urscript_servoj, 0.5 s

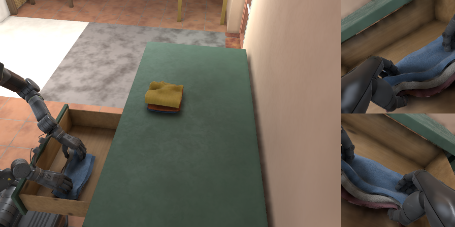R joints 10 17 -46 109 -10 -65 57, 395 -25 672, 9 21 -97, 100 0 9, 48, tips 15 16 124, 21 76 125, 3 81 125, -13 82 121, -27 77 110. L joints 10 37 -44 114 1 -57 62, 396 129 673, 9 -21 -97, -100 0 -9, 47, tips 15 -16 124, 21 -76 125, 4 -79 125, -13 -77 121, -28 -77 109. Torso joints 255. Base. Camera 967 -752 1878, -7 73 -68, 99 12 2
servoj([0.1688, 0.3006, -0.8093, 1.8992, -0.1801, -1.1270, 0.9963]) # right
rq_move(128) # right
set_thumb([0.015, 0.016, 0.124]) # right
set_index([0.021, 0.076, 0.125]) # right
set_middle([0.003, 0.081, 0.125]) # right
set_ring([-0.013, 0.082, 0.121]) # right
set_little([-0.027, 0.077, 0.110]) # right
servoj([0.1680, 0.6375, -0.7763, 1.9974, 0.0111, -0.9912, 1.0770]) # left
rq_move(131) # left
set_thumb([0.015, -0.016, 0.124]) # left
set_index([0.021, -0.076, 0.125]) # left
set_middle([0.004, -0.079, 0.125]) # left
set_ring([-0.013, -0.077, 0.121]) # left
set_little([-0.028, -0.077, 0.109]) # left
set_torso([0.255])
set_base([0.000, 0.000, 0.0000])

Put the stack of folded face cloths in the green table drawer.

servoj([0.1681, 0.3109, -0.7987, 1.9272, -0.1140, -1.1822, 0.9763]) # right
rq_move(139) # right
set_thumb([0.015, 0.018, 0.125]) # right
set_middle([0.004, 0.076, 0.125]) # right
set_ring([-0.013, 0.075, 0.121]) # right
set_little([-0.028, 0.077, 0.109]) # right
servoj([0.1680, 0.6605, -0.7729, 2.0238, 0.0733, -1.0278, 1.0665]) # left
rq_move(143) # left
set_thumb([0.015, -0.018, 0.124]) # left
set_middle([0.004, -0.075, 0.125]) # left
set_ring([-0.013, -0.075, 0.121]) # left
set_base([0.000, 0.000, -0.0001])
